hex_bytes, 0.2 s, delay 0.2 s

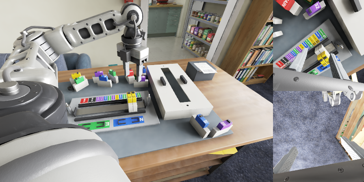R 430 112 -183, 0 100 0, -66 0 75, 110. L -15 267 416, 0 100 0, 75 0 -66, 55. Base. Head 49 40. Camera 413, 0 64 77, 100 0 0

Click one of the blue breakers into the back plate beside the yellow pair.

8008008008008008000008967DB81E80C812633805800800800800800
